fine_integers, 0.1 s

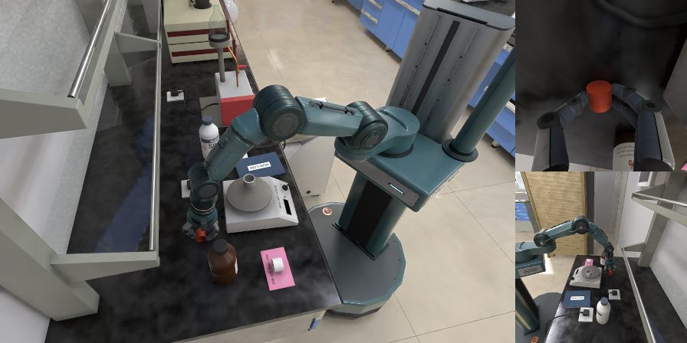R 598 -177 22, 14 -7 -99, -87 46 -16, 23, tips 0 -21 121, 10 17 122, -10 17 122. Camera 760 265 765, -43 -52 -73, -77 63 1
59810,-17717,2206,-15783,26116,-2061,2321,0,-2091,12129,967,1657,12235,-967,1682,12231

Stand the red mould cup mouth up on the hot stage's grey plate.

59767,-17719,2731,-15779,26115,-2063,976,0,-1991,12129,967,1554,12233,-967,1582,12231
